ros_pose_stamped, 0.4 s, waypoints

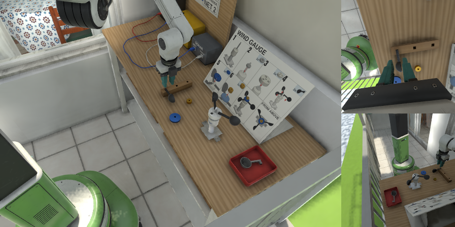R 590 -73 96, 2 6 -100, 95 -32 0, 26. Base. Camera 8 -614 842, 47 42 -77, 67 -74 0
pose: {position: {x: 0.5904, y: -0.0735, z: 0.0965}, orientation: {x: -0.812, y: -0.583, z: -0.025, w: 0.019}}
gripper: {position: 0.0257}
base: {forward: 0.0000, left: 0.0000, turn_left: 0.000}

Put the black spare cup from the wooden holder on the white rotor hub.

pose: {position: {x: 0.5876, y: -0.0772, z: 0.0415}, orientation: {x: -0.812, y: -0.583, z: -0.026, w: 0.019}}
base: {forward: 0.0001, left: -0.0002, turn_left: 0.000}
